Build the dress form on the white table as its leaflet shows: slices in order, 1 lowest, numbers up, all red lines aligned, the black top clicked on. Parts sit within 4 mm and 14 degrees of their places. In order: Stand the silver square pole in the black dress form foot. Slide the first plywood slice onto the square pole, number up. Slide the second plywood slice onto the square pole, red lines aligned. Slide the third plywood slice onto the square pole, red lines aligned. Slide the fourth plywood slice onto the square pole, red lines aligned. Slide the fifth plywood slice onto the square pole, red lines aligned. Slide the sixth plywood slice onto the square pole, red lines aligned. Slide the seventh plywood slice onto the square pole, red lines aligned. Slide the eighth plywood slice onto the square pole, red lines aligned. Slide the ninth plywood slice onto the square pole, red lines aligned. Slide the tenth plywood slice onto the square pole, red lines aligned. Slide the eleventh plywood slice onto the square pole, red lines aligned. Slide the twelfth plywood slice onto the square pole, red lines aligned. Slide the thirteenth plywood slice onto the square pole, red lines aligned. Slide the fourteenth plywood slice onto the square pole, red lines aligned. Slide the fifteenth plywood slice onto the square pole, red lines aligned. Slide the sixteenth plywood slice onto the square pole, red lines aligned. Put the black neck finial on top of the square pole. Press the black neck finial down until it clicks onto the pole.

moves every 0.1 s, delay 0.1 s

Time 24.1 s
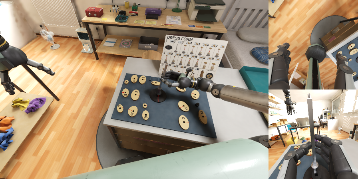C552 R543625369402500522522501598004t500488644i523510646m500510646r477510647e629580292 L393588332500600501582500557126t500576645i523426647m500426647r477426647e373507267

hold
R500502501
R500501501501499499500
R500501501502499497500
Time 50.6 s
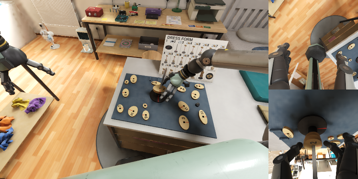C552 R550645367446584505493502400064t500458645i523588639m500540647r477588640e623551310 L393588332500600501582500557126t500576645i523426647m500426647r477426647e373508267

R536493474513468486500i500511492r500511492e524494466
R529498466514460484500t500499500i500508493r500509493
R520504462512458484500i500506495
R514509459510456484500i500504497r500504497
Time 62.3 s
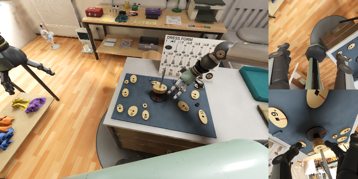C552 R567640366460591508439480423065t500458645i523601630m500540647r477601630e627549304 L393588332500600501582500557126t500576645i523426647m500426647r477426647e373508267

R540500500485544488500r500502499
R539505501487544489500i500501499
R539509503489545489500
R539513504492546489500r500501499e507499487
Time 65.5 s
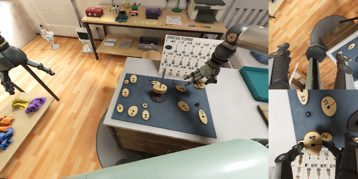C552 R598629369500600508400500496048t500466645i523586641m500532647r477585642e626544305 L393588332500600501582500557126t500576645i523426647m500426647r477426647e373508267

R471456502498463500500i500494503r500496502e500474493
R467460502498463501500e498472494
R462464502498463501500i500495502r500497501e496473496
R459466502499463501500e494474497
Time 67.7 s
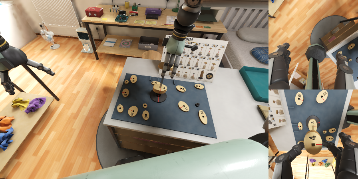C552 R541598369489599501487499401048t500466645i523578645m500532647r477578645e597514321 L393588332500600501582500557126t500576645i523426647m500426647r477426647e373508267

hold
R499503502
R500505502499501501500
R500506502
R500507503
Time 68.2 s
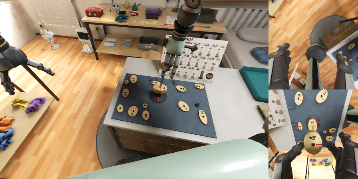C552 R541600369488599500486499401048t500466645i523578645m500532647r477578645e598515321 L393588332500600501582500557126t500576645i523426647m500426647r477426647e373508267

R499507502
R500507502
R500507502
R500507502
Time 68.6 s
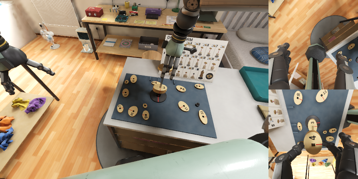C552 R541602369488599500487499401048t500466645i523578645m500532647r477578645e598516322 L393588332500600501582500557126t500576645i523426647m500426647r477426647e373508267

R500505502
hold
R500502502
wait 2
R500512502500500503500
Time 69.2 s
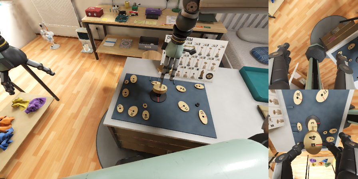C552 R541603369488599500487499401048t500466645i523578645m500532647r477578645e598517322 L393588332500600501582500557126t500576645i523426647m500426647r477426647e373508267

R501522501501500506500t500506499i500501500m500490498r500501500
R502525502501500511500i500502499m500491498r500502499
R502523502502500515500t500505499i500503499r500503499e544530477
R503522502502500516500i500504498m500492498r500503498e547532472
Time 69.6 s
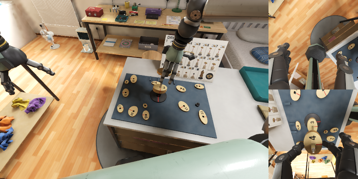C552 R541611369476597502487499401048t500466645i523579644m500532647r477579644e608526320 L393588332500600501582499557126t500576645i523426647m500426647r477426647e373508267

R503523501502500517500i500504498r500504498
R502523502502500517500i500503498
R502524502502500516500i500503499r500503499
R502528502502500513500i500502499r500502499
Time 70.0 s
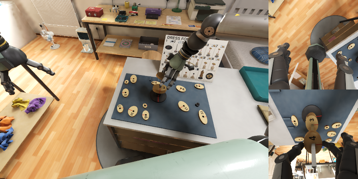C552 R541620369454588505487499401048t500465645i523583642m500532646r477584642e619539313 L393588332500600501582500557126t500576645i523426647m500426647r477426647e373508267

R502535502501500509500i500502499
R501538502500500505500r500501499e514522486
R500539501e510517490
R500531502e508510491
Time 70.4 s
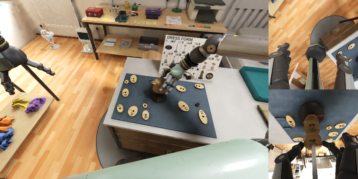C552 R542634369444582506487498401048t500465645i523585641m500532646r477585641e620548313 L393588332500600501582500557126t500576645i523426647m500426647r477426647e373508267

R500520502
R501512501
hold
hold
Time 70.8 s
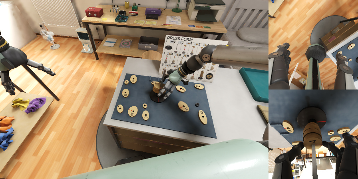C552 R542642369444582506487499401048t500465645i523586641m500532646r477586641e620550313 L393588332500600501582500557126t500576645i523426647m500426647r477426647e373508267

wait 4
R500503501
hold
hold
hold
Rt500503500m500496500
R501503502t500501500m500500501
Rt500499500m500501500
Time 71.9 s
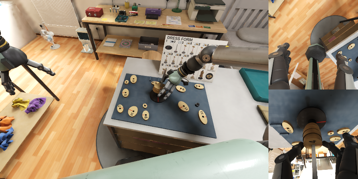C552 R542642369444583506487499401049t500465645i523586641m500532646r477586641e620550313 L393588332500600501582500557126t500576645i523426647m500426647r477426647e373508267

hold
Rt500498500m500501499
R503501501
R519498497499502499500t500495500m500504500
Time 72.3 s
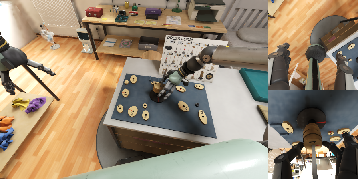C552 R543642369444583506487499401052t500464645i523586641m500534646r477586641e620550313 L393588332500600501582500557126t500576645i523426647m500426647r477426647e373508267

R537496491497505498500t500496500i500502499r500502499
R542497479492514495500t500498500i500508495r500508495
R535500468488523491500t500499500i500512492m500502500r500511493
R512504463486528489500i500512492r500511492
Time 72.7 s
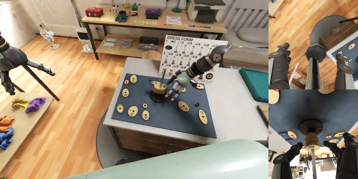C552 R555640363448585507477494403058t500461645i523588640m500537646r477588640e627550304 L393588332500600501582500557126t500576645i523426647m500426647r477426647e373508267

R485507464486529489500i500509493r500509493
R464508472488531488500r500506495
R454508482489532488500i500503497r500504497
R449507494491534489500e462488547
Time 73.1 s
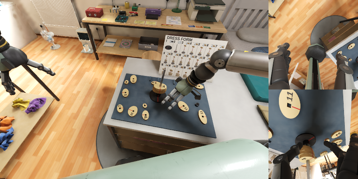C552 R550643347468594509431484429060t500460645i523601631m500538646r477601630e624549308 L393588333500600501582500557126t500576645i523426647m500426647r477426647e373508268

R447507505492535489500e447485555
R445508514494536489500i500501499e432487556
R445508520496536489500
R443508525498529491500
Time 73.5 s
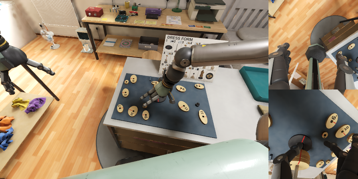C552 R527645349489599510404492475060t500460645i523602629m500538646r477602629e593545333 L393587332499600501582500557126t500576645i523426647m500426647r477426647e373508267

R444509528499518495500
R445510530500510497500
R445510531e444499510
R447513532
